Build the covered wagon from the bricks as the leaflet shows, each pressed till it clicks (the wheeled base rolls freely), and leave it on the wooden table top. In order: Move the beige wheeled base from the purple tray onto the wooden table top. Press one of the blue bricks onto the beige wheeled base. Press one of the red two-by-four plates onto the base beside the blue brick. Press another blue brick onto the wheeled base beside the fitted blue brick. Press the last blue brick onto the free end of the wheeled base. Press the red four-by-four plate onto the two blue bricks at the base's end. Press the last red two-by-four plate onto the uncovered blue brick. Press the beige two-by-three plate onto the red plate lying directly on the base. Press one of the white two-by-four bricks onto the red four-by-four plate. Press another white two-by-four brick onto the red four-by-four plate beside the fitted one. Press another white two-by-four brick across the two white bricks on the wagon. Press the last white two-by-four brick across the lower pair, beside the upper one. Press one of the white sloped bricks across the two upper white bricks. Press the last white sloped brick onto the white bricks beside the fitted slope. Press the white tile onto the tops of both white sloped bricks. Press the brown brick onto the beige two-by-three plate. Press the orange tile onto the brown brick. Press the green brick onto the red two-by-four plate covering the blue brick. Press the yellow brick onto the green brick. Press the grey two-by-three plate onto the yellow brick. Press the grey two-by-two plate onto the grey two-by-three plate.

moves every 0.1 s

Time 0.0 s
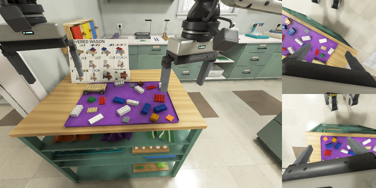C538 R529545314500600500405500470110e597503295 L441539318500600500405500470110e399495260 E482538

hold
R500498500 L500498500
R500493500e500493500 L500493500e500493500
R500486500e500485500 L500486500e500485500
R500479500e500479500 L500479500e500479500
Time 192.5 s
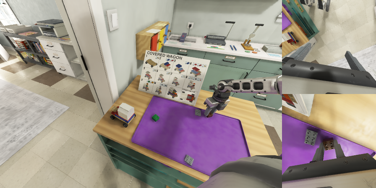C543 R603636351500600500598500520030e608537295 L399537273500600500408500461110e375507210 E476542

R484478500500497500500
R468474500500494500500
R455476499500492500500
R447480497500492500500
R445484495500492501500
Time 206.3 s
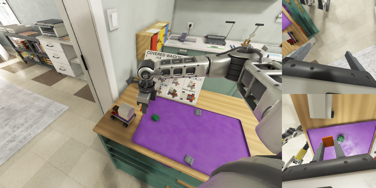C543 R505605337501600499532500595030e574538321 L399537273500600500408500461110e375506210 E476542

R449490522501509501500
R449490523501510500500
R448489522501510500500
R449491522500509500500
R451500522500509501500
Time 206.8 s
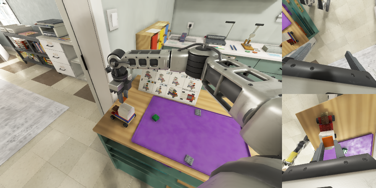C543 R475600350500600499550501587030e545538326 L399537273500600500408500461110e375506210 E476542

R455512520501508501500
R471528513501505500500
R487538506
R498538503
R500531502
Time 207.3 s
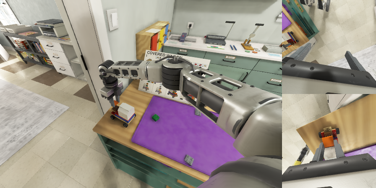C543 R464615355500600499555501583030e526545322 L399537273500600500408500461110e375506210 E476542

R501521501
R501512500
R501505500
R500502500
hold
hold
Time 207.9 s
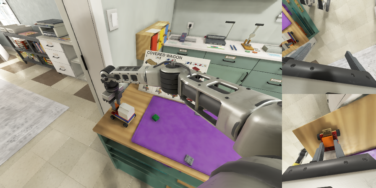C543 R464620355500600500555500583030e525548321 L399537273500600500408500461110e375506210 E476542

hold
hold
hold
R501499499
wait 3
R500503500501500501500
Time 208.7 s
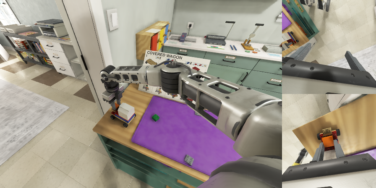C543 R464620355500600500555500583030e526548321 L399537273500600500408500461110e375506210 E476542

R500506501
R500506501
R500505500
R500506499
R501509499
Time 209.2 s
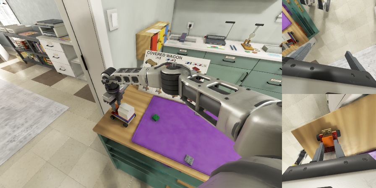C543 R464622356499600501555500583030e526549321 L399537273500600500408500461110e375506210 E476542

R502512498499500499500
R502513497
hold
hold
hold
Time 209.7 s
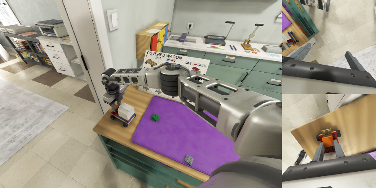C543 R464623356499600501555500583030e525550321 L399537273500600500408500461110e375506210 E476542

R501507499
R500502500500500500511
R500501500
R500500500
hold
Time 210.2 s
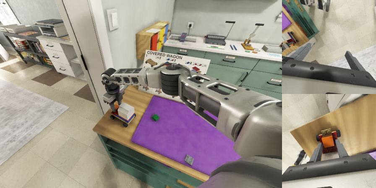C543 R464623355499600501555500583041e526550321 L399536273500600500408500461110e375506210 E476542

R500497500
R500486500
R500472500500500500503
R504459498
R511454496499501500500
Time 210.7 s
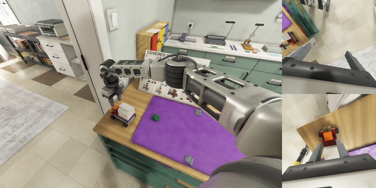C543 R466610355499600501555500583044e529544323 L399537273500600500408500461110e375506210 E476542

R526464492499504500500
R541479488500507499500
R551494489500508499500
R554502492499508500500e556496500
R555506494499508500500e554497496
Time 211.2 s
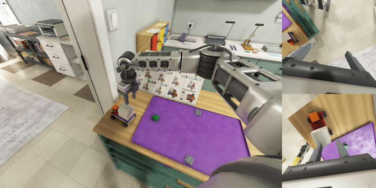C543 R489603350499600501565500576044e554539326 L399537273500600500408500461110e375506210 E476542

R554507496499508500500
R554509497499508499500
R553511497499508499500
R549520497499508500500
R542530497500507500500
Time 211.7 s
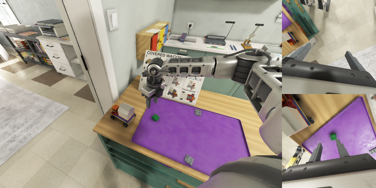C543 R516610347499600500576500565044e579539319 L399537273500600500408500461110e375506210 E476542

R527540497500504499500
R512545499
R503540500
R500530500
R500516500
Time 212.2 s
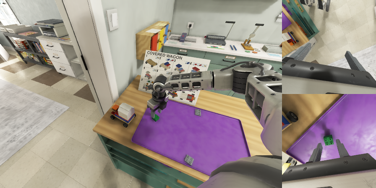C543 R521629347500600500577500564044e581547316 L399537273500600500408500461110e375506210 E476542

R500505500
hold
hold
R499504499
R499509499
R500513499e495502502
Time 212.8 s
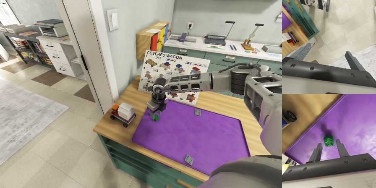C543 R521632346500600500577500564044e580548317 L399537273500600500408500461110e375506210 E476542

R500514500
R500510500
R500506500
hold
hold
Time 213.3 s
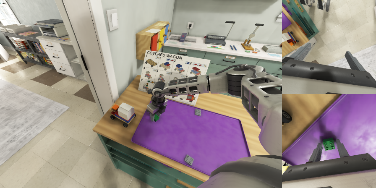C543 R521636346500600500577500564044e579549317 L399537273500600500408500461110e375506210 E476542

R500500499500500500460
R500500499500500500460
R500500500500500500469
hold
R500497500
R500485500
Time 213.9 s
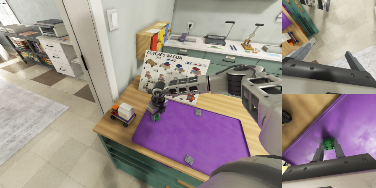C543 R521636346500600500577500564030e579549317 L399537273500600500408500461110e375506210 E476542

R499470500
R496456501
R490450501499498500500
R477453503499495500500
R464459504500493500500
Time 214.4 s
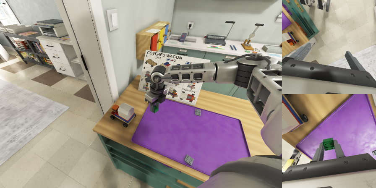C543 R516614347500600500575500566030e580541318 L399537273500600500408500461110e375506210 E476542

R455467505500492500500
R450473505500492500500
R448476506500492500500
R448477506500492500500
R447479506500491500500e448490506
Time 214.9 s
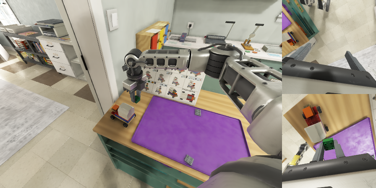C543 R490599350500600500564500576030e557537325 L399537273500600500408500461110e375506210 E476542

R447484505500492500500e446491502
R452500505501493500500
R460519504501495501500
R477535503501497501500
R492542502
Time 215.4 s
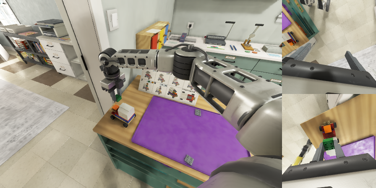C543 R468600353500600500556500583030e534539325 L399537273500600500408500461110e375506210 E476542

R501540501
R502531500
R500521500500500500500
R500512500
R500506500
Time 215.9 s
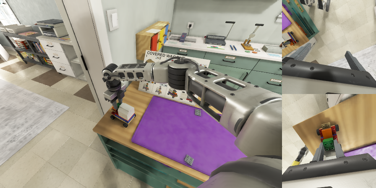C543 R468617353500600500555500583030e531546323 L399537273500600500408500461110e375506210 E476542

hold
hold
hold
R502501498
R504502497501500501500
R504503498
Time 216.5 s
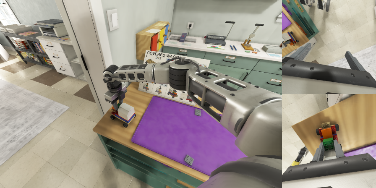C543 R469618352499600501555500583030e533547323 L399537273500600500408500461110e375506210 E476542

R502503499
R501504500
R500504500
R500505500
R500505500
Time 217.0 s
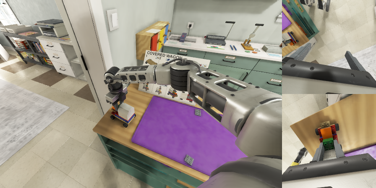C543 R469620352499600501555500583030e533547323 L399537273500600500408500461110e375506210 E476542

R500505500
R500505500
R500506499
R501508499499500499500
R501510498
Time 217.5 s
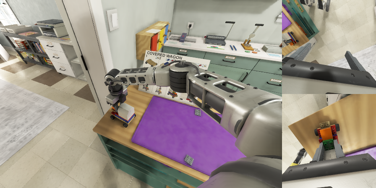C543 R469622352499600501555500583030e533549323 L399537273500600500408500461110e375506210 E476542

R501511498
R502511497
hold
R501512498
hold
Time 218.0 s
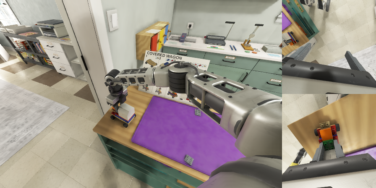C543 R469623353500600500555500583030e532549323 L399537273500600500408500461110e375506210 E476542

hold
hold
R501506499
R500501499500500500511
R500500500
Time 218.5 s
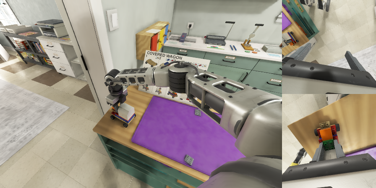C543 R469623352500600500555500583041e533549323 L399537273500600500408500461110e375506210 E476542

hold
hold
R499497500
R499485500
R500470500500500500503
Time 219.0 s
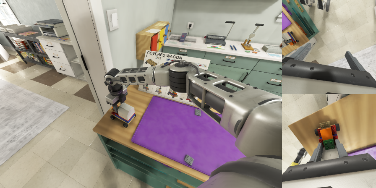C543 R469620352500600500555500583041e533548323 L399537273500600500408500461110e375506210 E476542

R501456500
R504451499
R516458496500501500500
R532473492500503500500
R544493487499504500500
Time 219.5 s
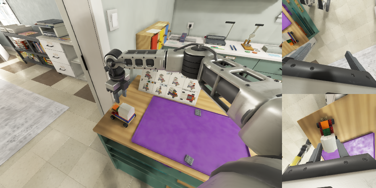C543 R474600351500600501556499583044e544537326 L399537273500600500408500461110e375506210 E476542

R549509484499504500500
R551517482499504500500
R551517481500504500500
R551516480500505499500
R551515479499505499500
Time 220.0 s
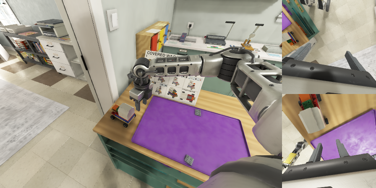C543 R503606340499600501563500577044e572539322 L399537273500600500408500461110e375506210 E476542

R551513478499504500500e547498480
R550512477499504500500
R550512477500505500500
R550512475500505499500
R549511475499504499500
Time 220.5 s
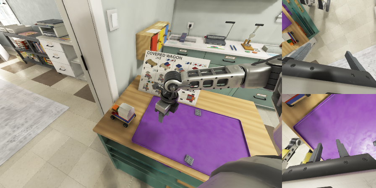C543 R527612329499600501569500572044e597538307 L399537273500600500408500461110e375506210 E476542

R548510473499504500500
R548510472500504500500
R547510471500504500500
R546510469499505500500
R544509467499505499500
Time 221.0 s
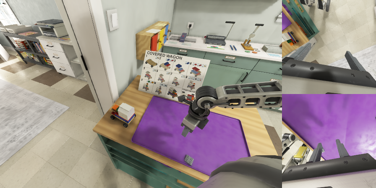C543 R552617313499600500574500567044e615533284 L399537273500600500408500461110e375506210 E476542

R543509464500505499500e520484450
R541509462500504500500e516482447
R538510461500504500500e511480450
R536510459500504500500e505478454
R532512457499505500500e501480461
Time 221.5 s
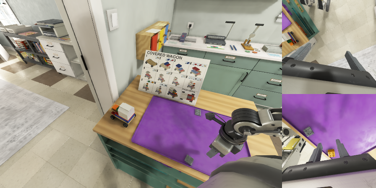C543 R574622293500600500580500560044e621523257 L399537273500600500408500461110e375506210 E476542

R528513457499505500500
R521514466500504499500
R513514477500503499500
R505509488
hold
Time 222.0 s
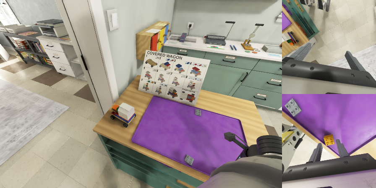C543 R585629275500600500584500554044e621518248 L399537273500600500408500461110e375506210 E476542

R500500500
hold
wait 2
R500505502500499500500
R501510503
R501514503
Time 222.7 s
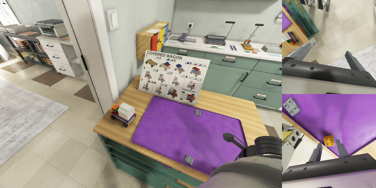C543 R585632276500600500583500555044e621520250 L399537273500600500408500461110e375506210 E476542

R500514501
R500510500
R500505500
hold
hold
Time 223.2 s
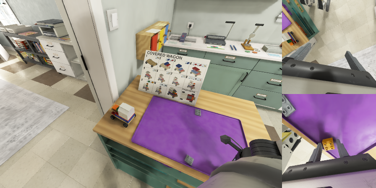C543 R585636276500600500583500555044e622523253 L399537273500600500408500461110e375506210 E476542

R500500499500500500460
R500500499500500500460
R499500500500500500469
hold
R499499501500499500500
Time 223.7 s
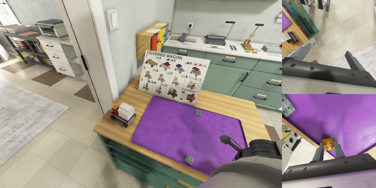C543 R585636276500600500583500555030e622523253 L399537273500600500408500461110e375506210 E476542

R493491509500498500500
R485483518500497500500
R476480528500497500500
R468481536500496500500
R462483539500496500500
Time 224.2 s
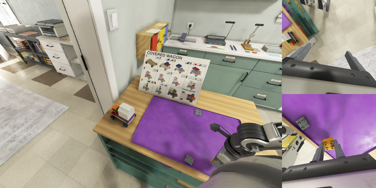C543 R575628287500600500580500560030e621525260 L399537273500600500408500461110e375506210 E476542

R460485538500496500500
R459485536500496500500
R458485535500495500500
R456485533500495500500
R454486531500496501500
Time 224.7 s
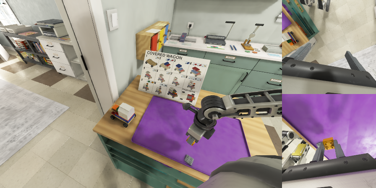C543 R553620307500600499575500566030e614534285 L399537273500600500408500461110e375506210 E476542

R454485530501496501500e469506547
R453485529501496500500
R453484528500496500500
R452485527500496500500
R452484526501495500500
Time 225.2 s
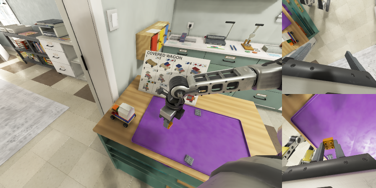C543 R528612323500600500570500571030e596536308 L399537273500600500408500461110e375506210 E476542

R452483525500495501500
R452482525500496501500
R452482525500496500500
R452482524501495500500e454493519
R452481524501496500500e454492515
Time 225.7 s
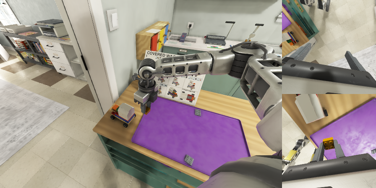C543 R503602336500600500564500577030e572534322 L399537273500600500408500461110e375506210 E476542

R452480523500496500500e452491512
R452480523500496501500
R452480523501495501500
R453483522501496500500
R458501519500497500500
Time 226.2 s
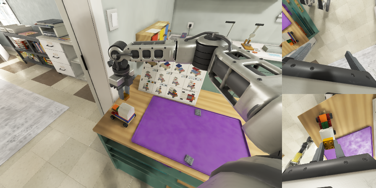C543 R477592349500600500557500582030e545530326 L399537273500600500408500461110e375506210 E476542

R466521516500497500500
R481538510
R495543504
R501539501
R502531500
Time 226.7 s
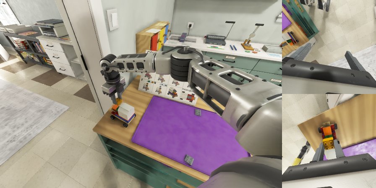C543 R468607353500600499555500584030e532539324 L399537273500600500408500461110e375506210 E476542

R501521500
R500513500
hold
hold
hold
